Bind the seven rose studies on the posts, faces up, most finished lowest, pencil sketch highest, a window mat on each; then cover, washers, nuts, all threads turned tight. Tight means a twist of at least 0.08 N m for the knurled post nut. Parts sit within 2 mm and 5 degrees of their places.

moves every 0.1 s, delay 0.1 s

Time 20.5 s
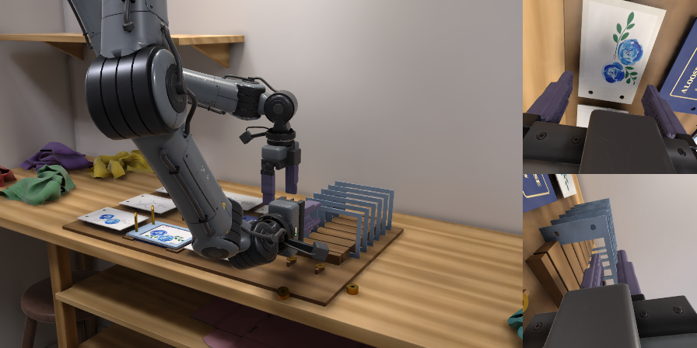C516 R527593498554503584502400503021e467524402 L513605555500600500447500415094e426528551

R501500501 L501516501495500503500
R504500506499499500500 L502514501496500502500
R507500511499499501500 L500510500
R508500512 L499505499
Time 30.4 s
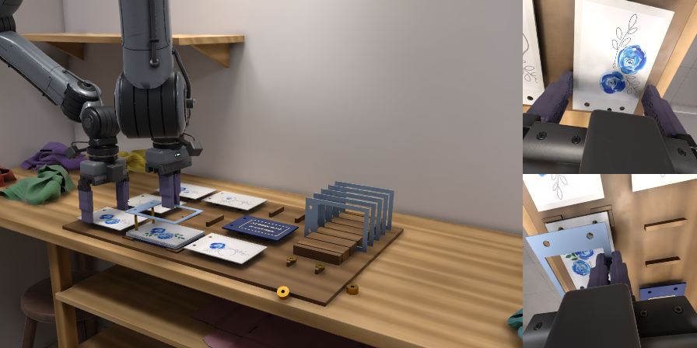C516 R452602530500600500553500585008e463532442 L412613543499600497447497415094e345506573

R500504500 L499501500
R500502500
R500501500
L500500500
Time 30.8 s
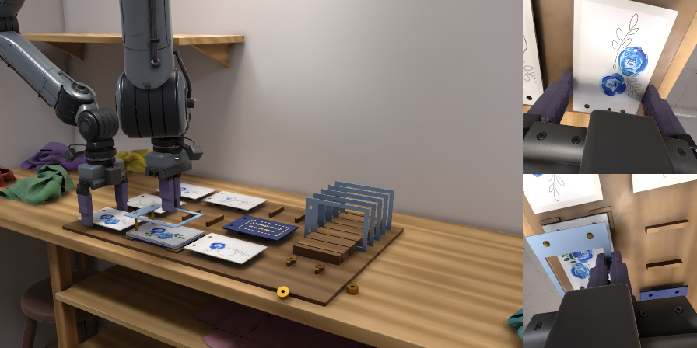C516 R452603530500600500553500585008e463532442 L412613543500600500447500415091e345506574

hold
L500500500500500500492
hold
hold
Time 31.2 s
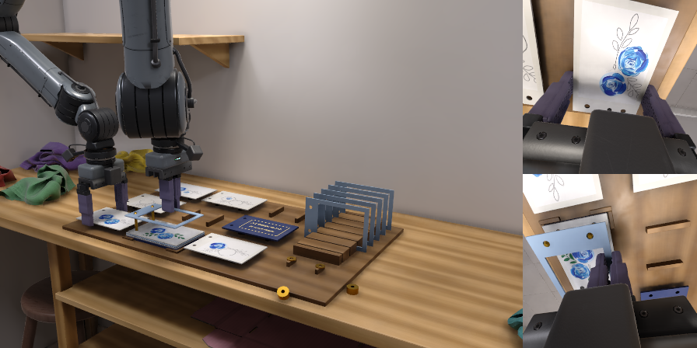C516 R452604530500600500553500585008e463532442 L412613543500600500447500415091e345506574

R500506500500499499500 L500499500
R501513500 L500498500
R501516500 L500497500
R500515501500500500510 L500496500
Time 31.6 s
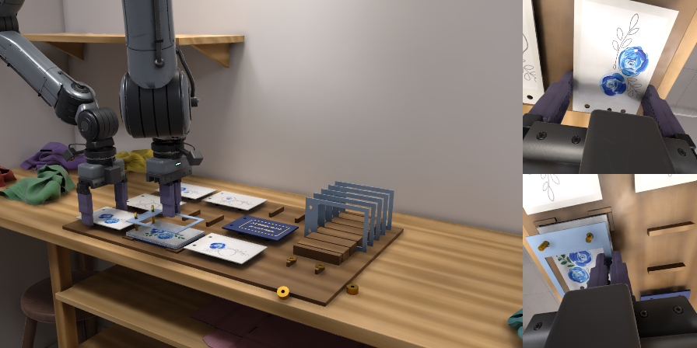C516 R452609530501600499552500585008e465532443 L412612543500600500447500415091e345505574

R500511500500500500508 L500496500
R500507500 L500495501
L500494501
L500493500
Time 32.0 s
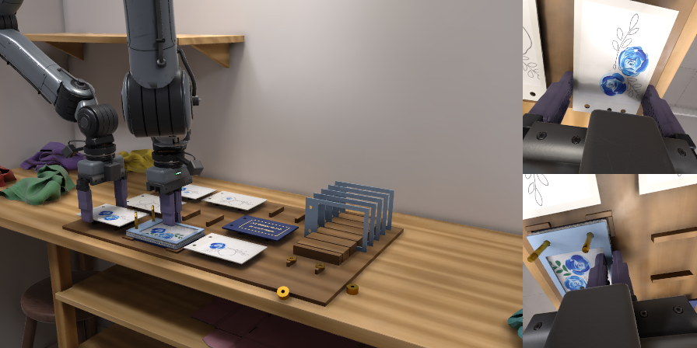C516 R452612530501600499552500585016e465532444 L412610543500600500447500415091e344504574

L500493500
L500492500
L501491499
R500499500 L501490499
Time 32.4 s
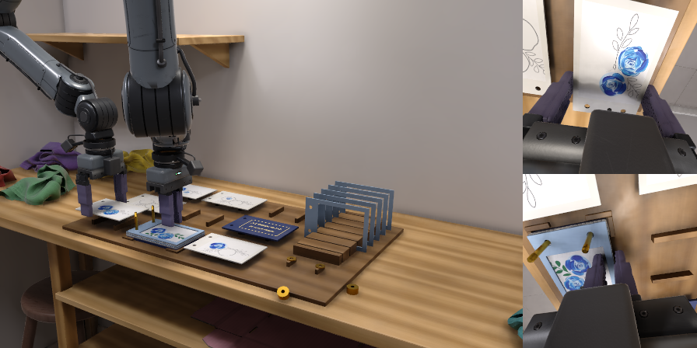C516 R452612530501600499552500585016e465532444 L412606542500600500447500415091e343503575

R500491500 L502489499
R501482500500500500505 L503489498
R505471497501500499500 L505489497
R511463493504500499500 L507490495
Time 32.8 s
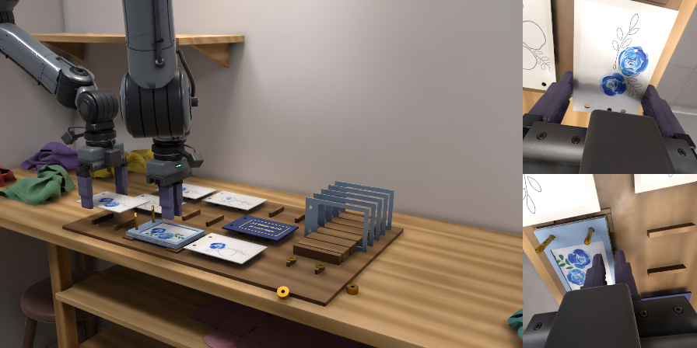C516 R453604529501600500552499585021e465532441 L413602542500600500447500415091e342502575

R523469485510500499500 L510492493
R535480478515499498500 L512493492
R542486474517499498500 L513495491
R543488475518499498500e506486442 L513498492
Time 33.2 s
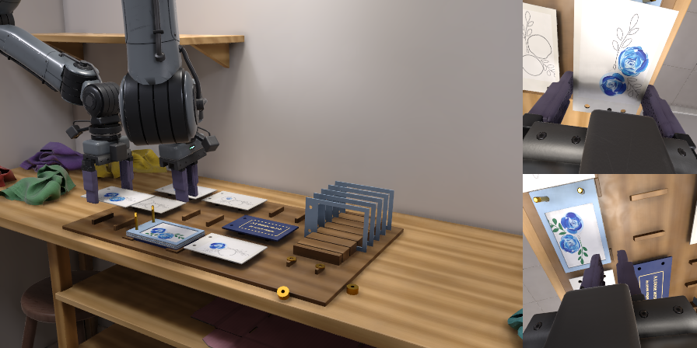C516 R469592520503597524551478583021e470530420 L419598538500600500447500415091e344505573

R541490477518499497500e506482446 L514499492
R540490478518499496500 L515500491
R540491481518500495500 L516500490
R539493483518500495500 L517500490
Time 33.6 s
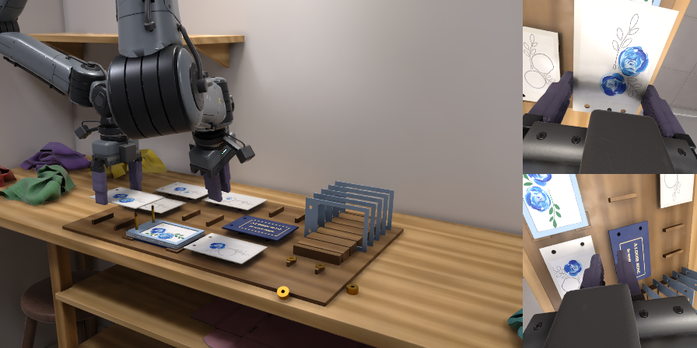C516 R487588511509587549549453574021e475521399 L426598534500600500447500415091e348510570

R537495486517500493500 L517500488
R535497487516501492500 L519501488
R532498491516502491500 L521501487
R531499493516503490500 L524500485
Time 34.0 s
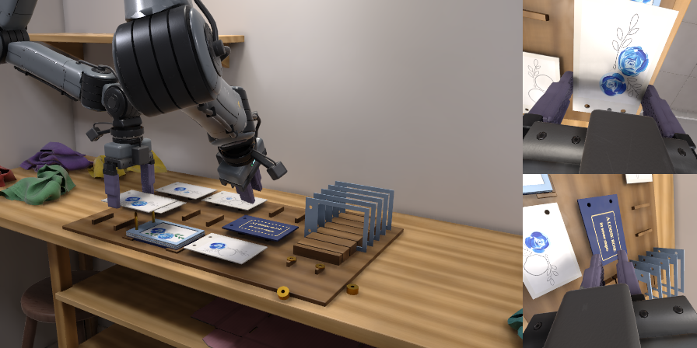C516 R500587507517573566543434561021e479513387 L433599529500600500447500415091e355516566

R529502495515503489500 L528501483
R527504498514503489500 L530501481
R525504501514504488500 L526500483
R523505501513504488500 L520500488
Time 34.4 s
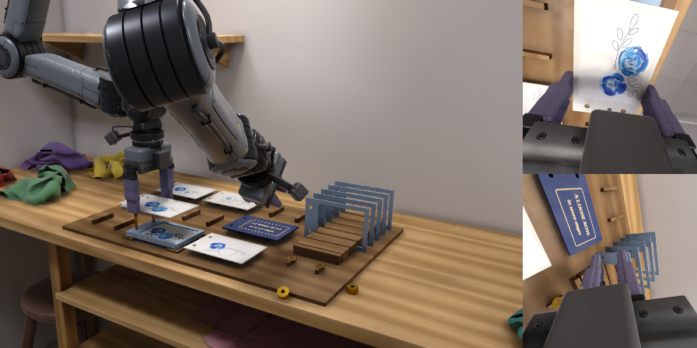C516 R513588505532552579533416542021e476513387 L446599522500600500447500415091e367524561

R522506501513504488500 L510500494
R523505502513505488500
R522505502513505488500 L500500500
R522505501513504488500
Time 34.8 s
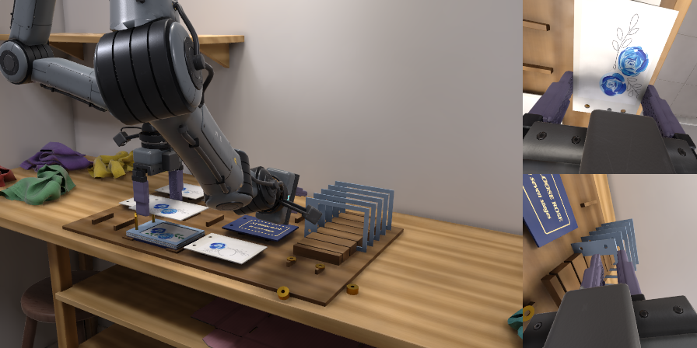C516 R524591506546526585517404520021e472519394 L448599520500600500447500415091e369525560

R522505500512504488500
R520504501511504489500
R514503501509503492500
R510502500506502494500
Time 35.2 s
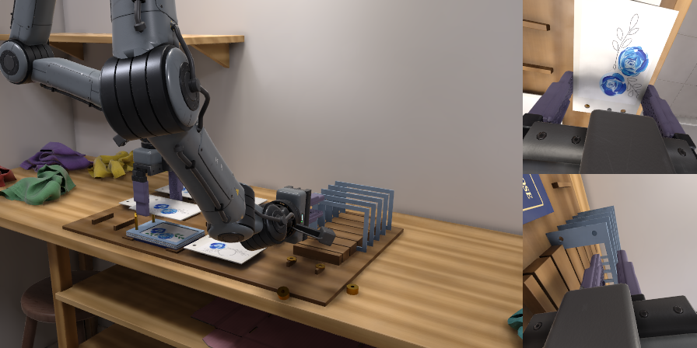C516 R532593506552505585503400504021e471525405 L448599520500600500447500415091e369525560

hold
R502500500
hold
hold
R503501505 L497502502501500499500
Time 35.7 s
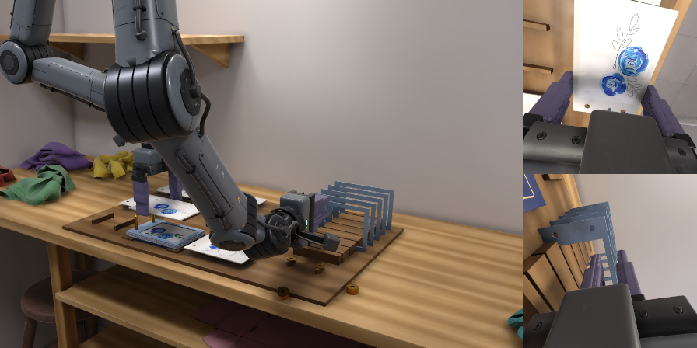C516 R533593506553504585501400503021e471526408 L448599520500600500447500415091e369525560

R507502510 L494503504
R508501513500501501500 L493504506501499500500
R507500511 L494504503
R505500508 L496504501
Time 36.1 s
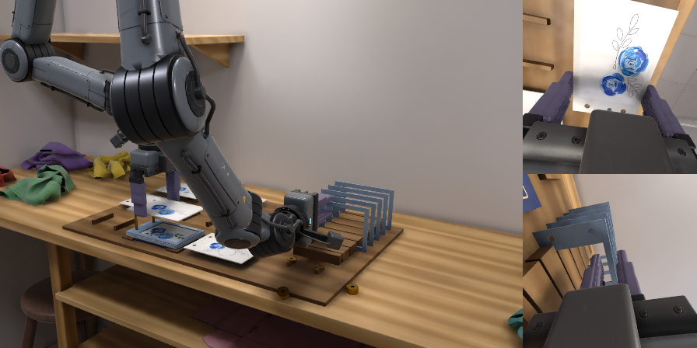C516 R535593511553504584502400503021e472527412 L446601522500600501447501415091e369524563

R505500507500500500479 L499503501
L500504500
L500505500
L500505500
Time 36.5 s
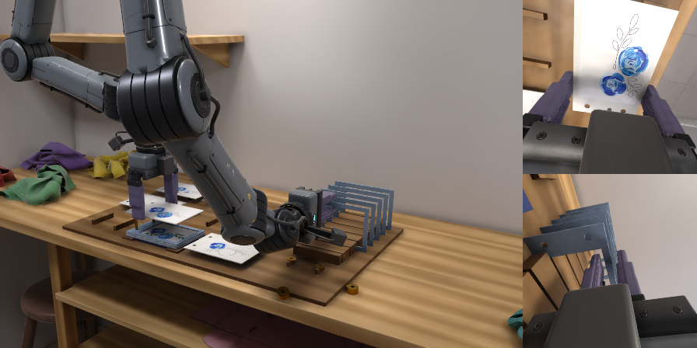C516 R537593513554504584502400503021e473528413 L446602522500600501447501415091e369524564

L500504500
L500503500
hold
hold
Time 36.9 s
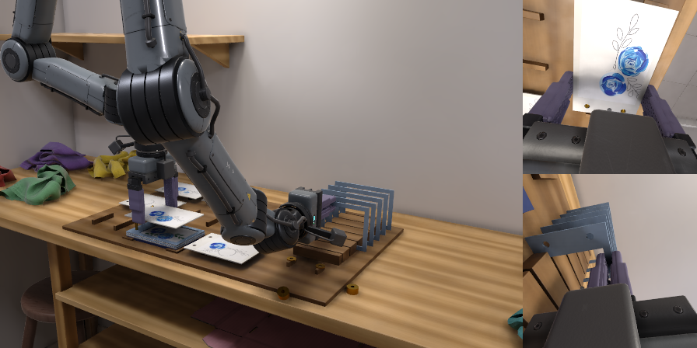C516 R537593513553504584502400503008e473528413 L445604522500600501447501415091e369524564

hold
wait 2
R500492500 L500506500500501500500
R500483501499499500500 L501511500
R496481500497499502500 L501514500
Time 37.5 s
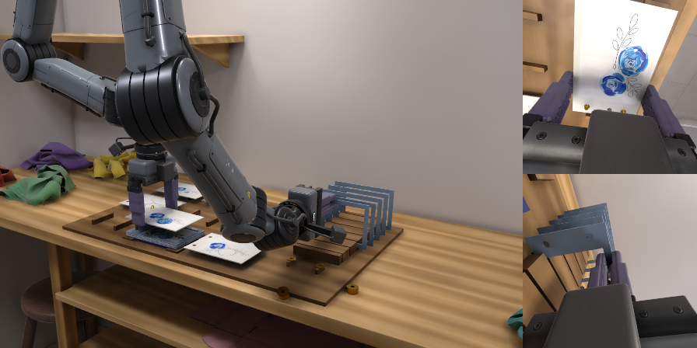C516 R537590513553505585502400504008e473526410 L445606522499600501447500415092e370525563

R490484498495498505500 L501516500500500499510
R481491497491497508500 L500511501
R476496496489497510500 L500506499
R473499495487496512500
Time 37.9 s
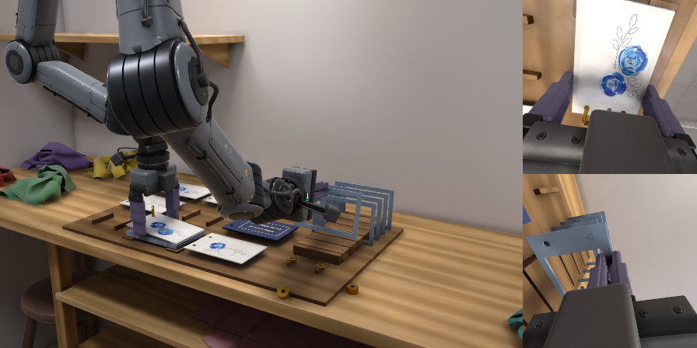C516 R529585512549521585513402517008e474521398 L446611522501600501447501415093e371525563

R472500494486496512500 L499501500500500500500
R473500493486496512500
R472500494486496513500
R471500494486496512500
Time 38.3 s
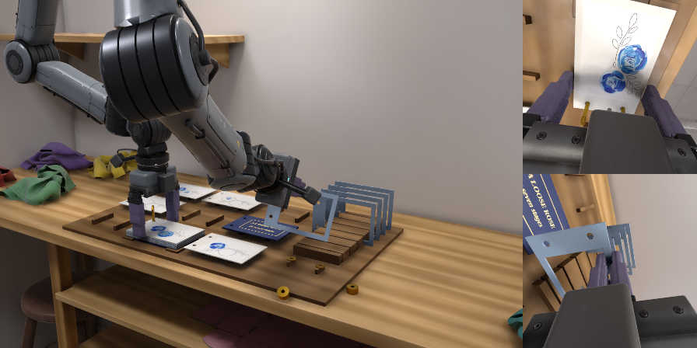C516 R517585509537548580529412539008e476515389 L446611522501600501447501415094e371525564

R471500495486496512500 L500499500
R469501498485497512500 L500491500
R469502502485498511500 L500481501
R466504506484498510500 L500471509
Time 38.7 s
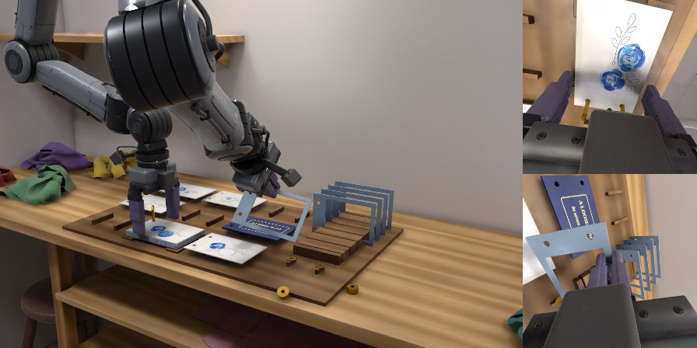C516 R502586508522572566542432560008e477513387 L446605522501600500447501415094e370524564

R464505509484498510500 L501467519
R463506513483499509500 L501477534
R462507516482499508500 L501491547
R460508520482500507500 L501499554
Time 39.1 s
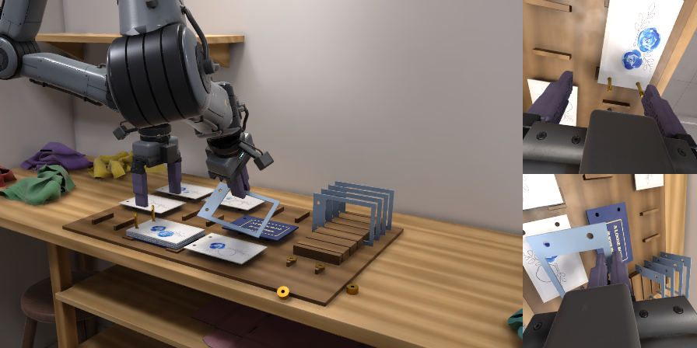C516 R485589514511589545548456576008e474521398 L446597539500600500447501416094e360522555

R460509523482500506500 L501500555
R459510527481501506500 L501500555
R459511529481501505500 L502501554
R459510529482501504500 L502501555
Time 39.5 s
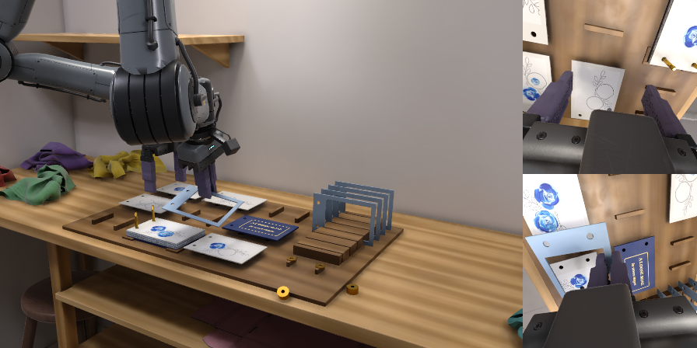C516 R469593524505598521551479583008e469530422 L446597560501600500447500415094e363523535

R462509527483501504500 L502500555
R470506521486500503500 L501500554
R480503515491500502500 L502502553
R491502507 L503507549
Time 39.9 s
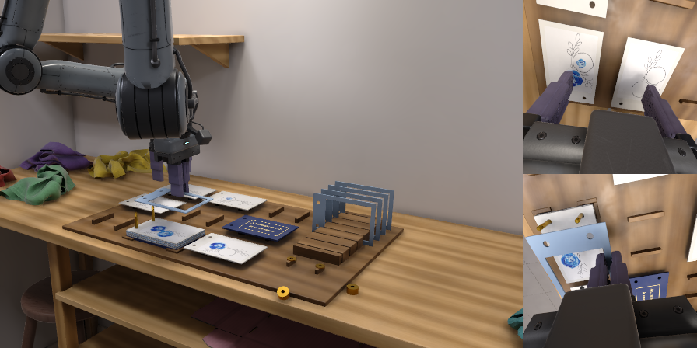C516 R455596534501600500552499585008e463532443 L446598586501600500447500416094e379528529

L502512545
R499500499500500500500 L501516530
R500500499 L500516513
L500511503
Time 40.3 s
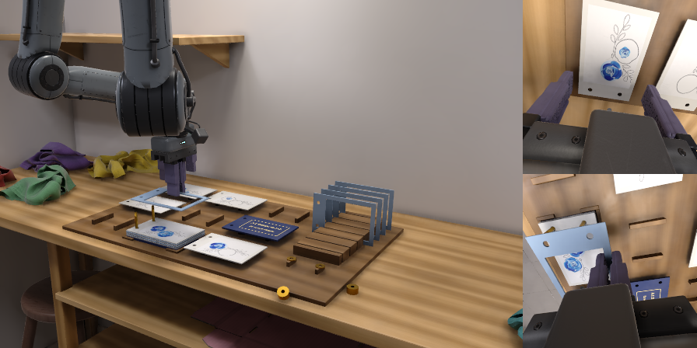C516 R455596534501600500552500585008e463532444 L446605597500600500446500416094e384531538

L500504501
L500500500500500500500
hold
R499501499499500500500 L500501500
R496504496499500501500 L501508500497500502500
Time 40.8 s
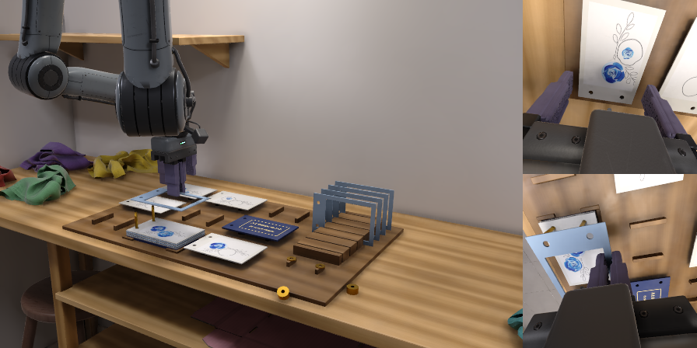C516 R455596533501600500552500585008e463532444 L446605597500600500446500416094e384531540

R494507493499500501500 L501514501495500504500
R495509491 L502514500
R495509493 L500510500499500501500
R496509495 L498506499
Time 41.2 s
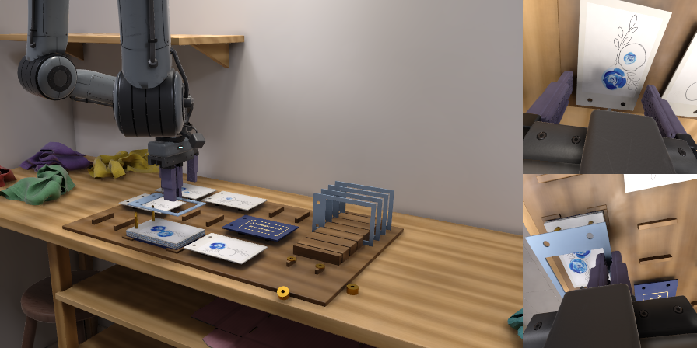C516 R453599531500600499552501585008e462532442 L447610597497600496447495416094e387531543

R499509498 L499502498
R500507500 L499503499503500498500
R500506501 L500505499505500497491
R499505501 L498503500503500498500
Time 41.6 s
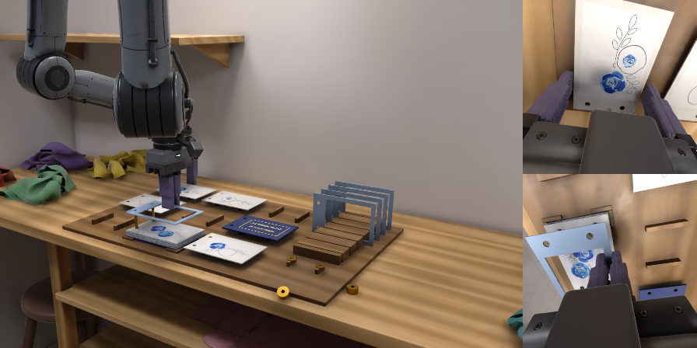C516 R452603530500600499552501585008e462532442 L446613597499600499447499415094e382530544

R500504500 L500501500
hold
R500501500
hold
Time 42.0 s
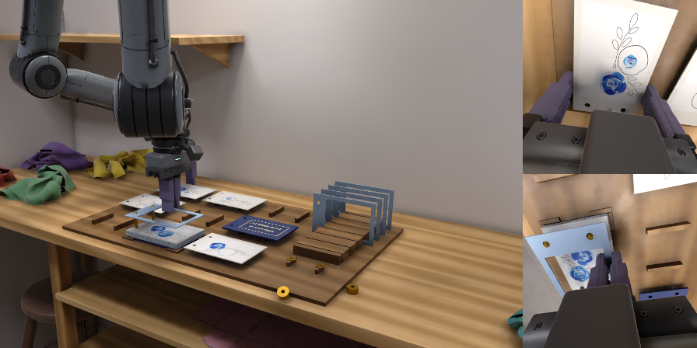C516 R452604530500600499552501585008e462532442 L446613597500600500446500416091e382530544

L500500500500500500492
hold
hold
R501505499 L500497500
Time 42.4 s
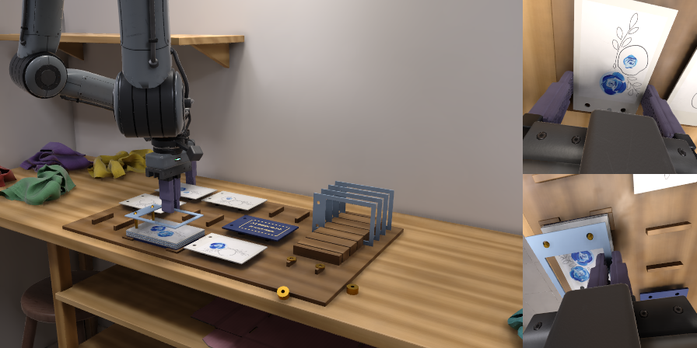C516 R452604530500600499552501585008e462532442 L446613597500600500446500416091e382530544

R502510499499501499500 L500494500
R501512500 L500490500
R500512500500500500510 L500486499
R500509500501500500508 L500482497
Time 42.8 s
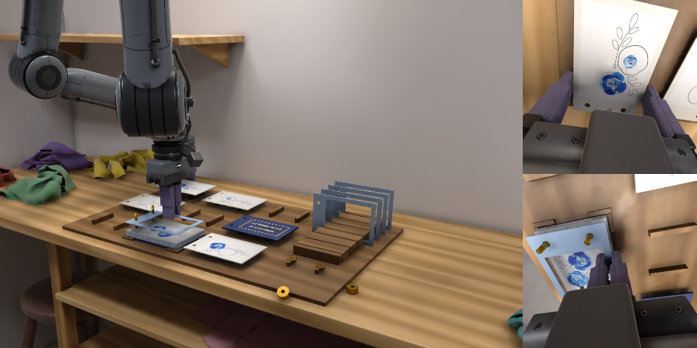C516 R452609530500600498553501585008e463532444 L446607597500600500447500416091e383530542

R500506499500500500500 L500479495500500500500
L500479489
L500483482
L501489476
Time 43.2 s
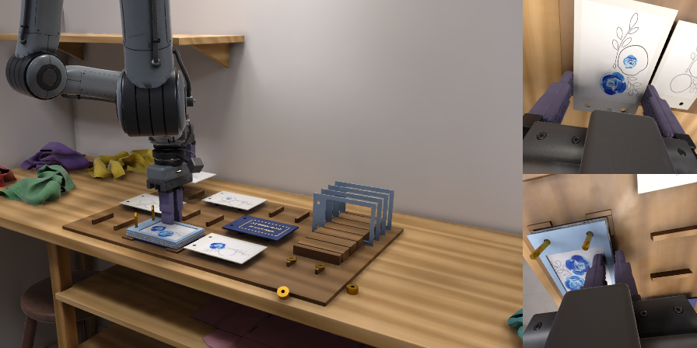C516 R452610529500600498553502585016e463532444 L446599591500600500446500416091e384530533

L501494473
L501498471
R500498500 L501500470
R500490500 L500501469
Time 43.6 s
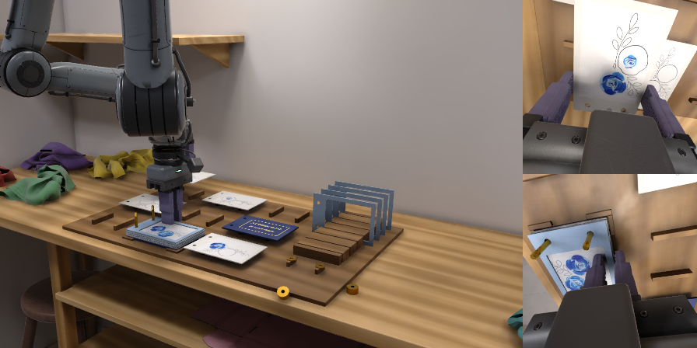C516 R452610529500600498553502585016e463532444 L447598579500600500447500415091e376528531

R502481500501500500505 L501501467
R509470495504500499500 L501501466
R518465489507500498500 L501500466
R530473481512499498500 L502501463
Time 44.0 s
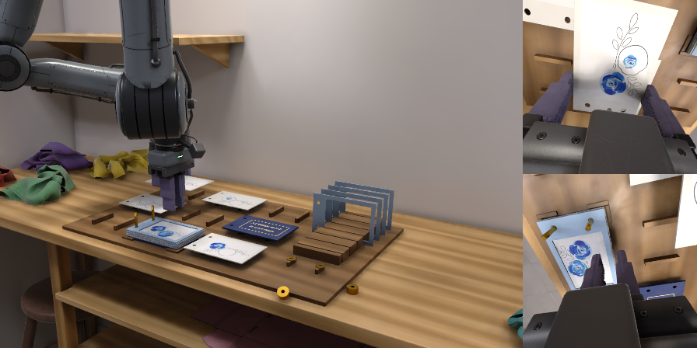C516 R456598527502600504553496585021e465532436 L447598565500600500446500416091e366525535

R540483476517499497500 L501501462500499499500
R544487474519499496500e507488438 L501501460
R545488475519499496500e499484441 L501500458
R543489477519499496500e502480447 L501500456
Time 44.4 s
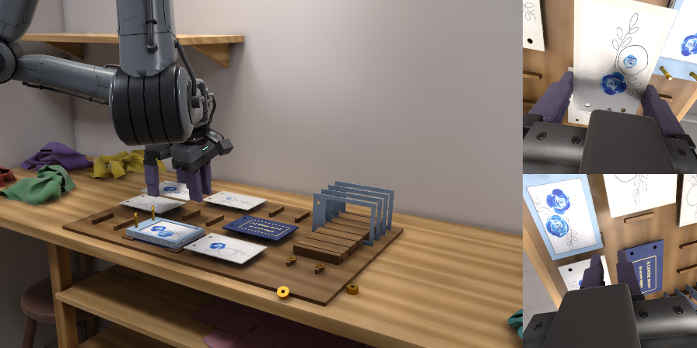C516 R474591517506595531551471581021e468527410 L448599547500600501447501415091e360523547

R544491479519500495500e510478453 L502501454
R543493482518500493500e514478460 L502501453
R540494486518500492500 L501501453
R538496490518501492500 L500501463
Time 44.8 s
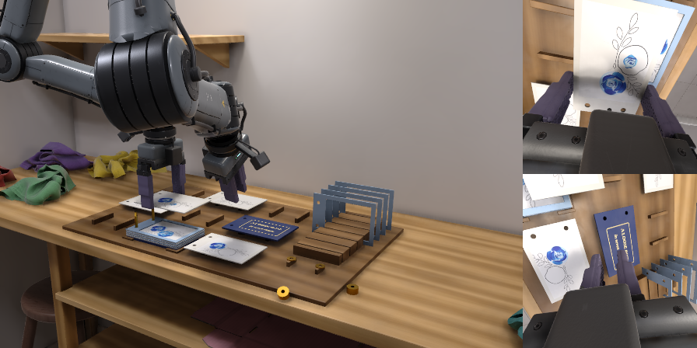C516 R493588509514582556546445569021e473518393 L448599527501600501447501415091e367524560

R538498493517502491500 L499501476
R535500497516502489500 L499500488
R533502499516503488500
R531504502515504488500
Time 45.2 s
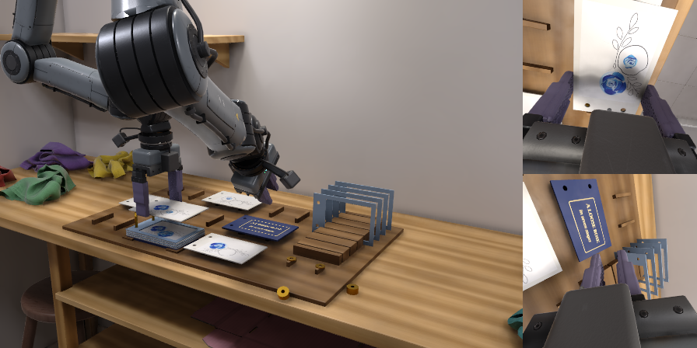C516 R509588507527562573538423551021e475514388 L448599520501600500447501415091e370525562

R530505505515504488500 L500500500
R529506507514504487500
R528506507514504487500
R528506507514504487500
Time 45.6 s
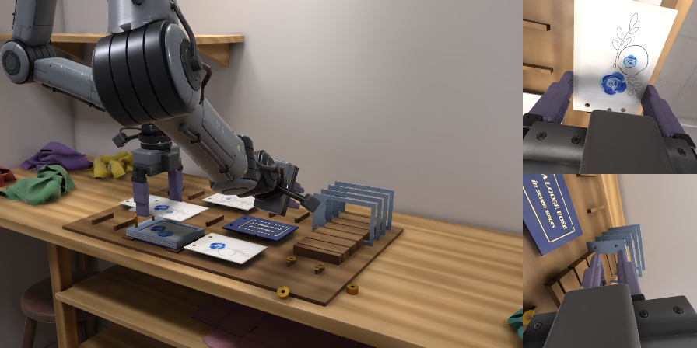C516 R524591511543535583522407528021e472519395 L448599520500600500447500415091e370525561

R528506506514504487500
R527505506514504488500
R525505506513504489500
R519504504510503491500
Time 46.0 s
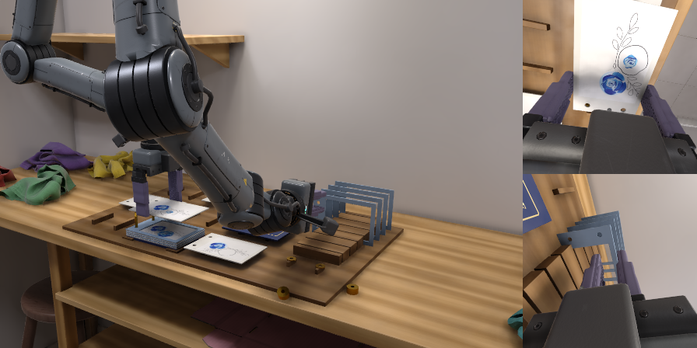C516 R535593513552510585506400508021e472526408 L448599520501600500447501415091e370525561

R512502503506502494500
R506501501503502497500
R502500500501501499500
hold
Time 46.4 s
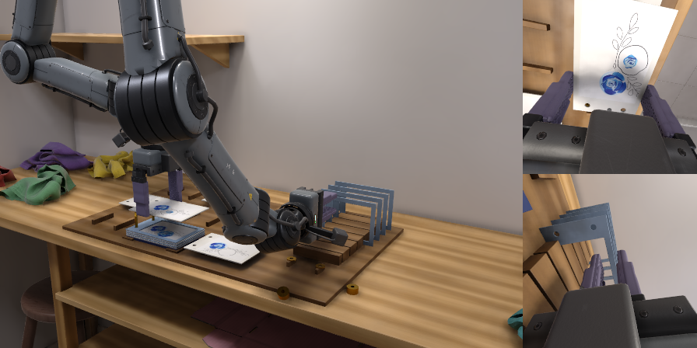C516 R537593514553504584502400503021e472528414 L448599520501600500447500415091e370525561

hold
R504500505 L497500502
R507500511 L494501504
R508500513 L493502505500501501500
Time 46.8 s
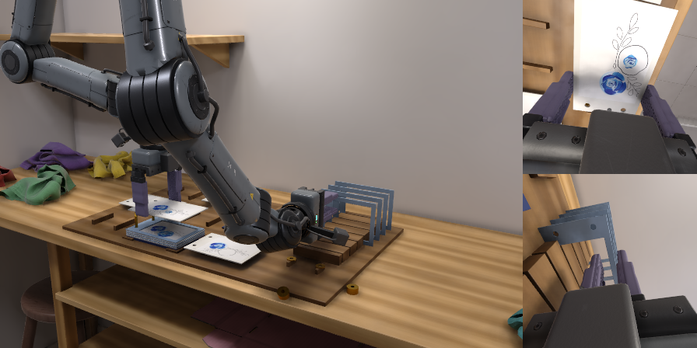C516 R539593516553504584502400503021e473529416 L447599521500600500447500415091e369525562

R507500511499499500500 L495503504
R505501508 L497504501500500500500
R504500506500500500479 L499504501
R502500505 L500504501
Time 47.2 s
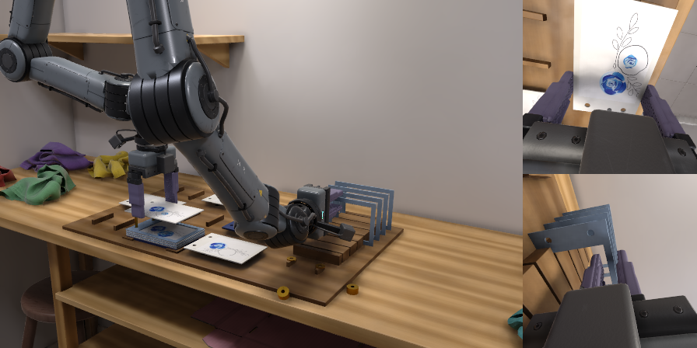C516 R541593520553504585502400504021e475529420 L445601522500600500447500415091e368524562

L500504500
L500505499
L500505500
hold
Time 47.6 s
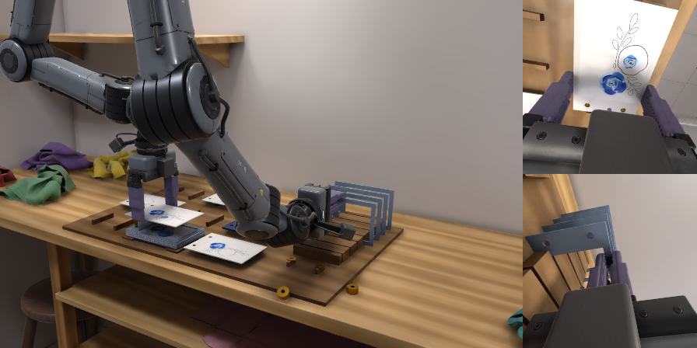C516 R541593520553504585502400504008e475529420 L445603522500600500447500415091e368524563

hold
hold
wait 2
R500491500 L500506500
R499482500499500501500 L500511500
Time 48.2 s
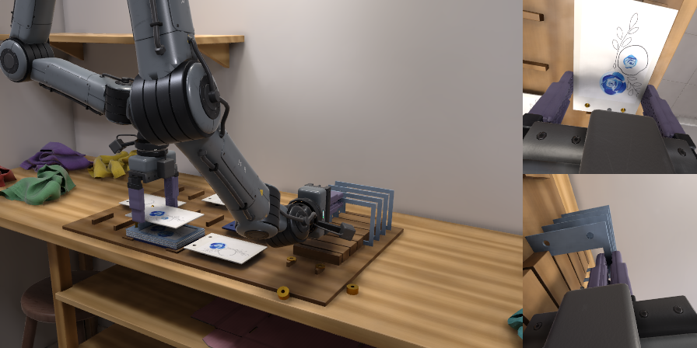C516 R541592520553504585502400504008e475529419 L445604522500600500447500415091e369524563

R495481498497499502500 L500512500
R489484497495499504500 L500511500500500500510
R480491494492498508500 L500509500
R473496491489496511500 L500506499
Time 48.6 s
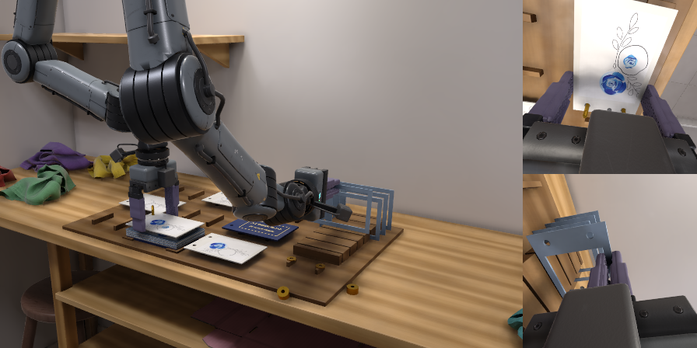C516 R535585518550518585511402514008e474525407 L445609522500600500447500415091e370525563

R470499489487496512500
R469500489486496512500
R468500489486496512500 L500500501
R469499489486496512500
